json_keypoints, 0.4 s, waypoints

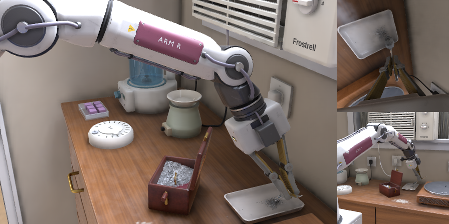R 816 -190 86, 41 -24 -88, 90 -7 43, 6. Camera 374 -711 527, 32 86 -40, 94 -35 0
{"arm": {"points": [767.1, -161.8, 192.1, 804.4, -189.6, 80.8, 827.6, -191.3, 92.0]}}

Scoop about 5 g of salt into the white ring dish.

{"arm": {"points": [773.0, -133.8, 192.6, 816.6, -184.2, 92.2, 837.6, -178.6, 101.2]}}
